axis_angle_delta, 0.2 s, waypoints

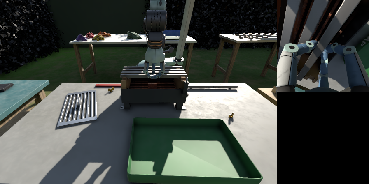R 362 -94 167, -15 2 -99, 98 -14 -15, 12, tips 0 -22 145, 6 8 140, -6 8 140. Base. Camera 996 -228 451, -86 8 -50, 10 99 -2

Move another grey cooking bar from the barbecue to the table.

position: 0.1 0.0 1.6; rotation: -0.24 -0.97 0.03 0.2; gripper: 0.0; thumb: 0.0 2.6 -1.4; index: -1.6 -1.4 -1.4; middle: 1.6 -1.5 -1.4
base: 0.0 0.0 0.0
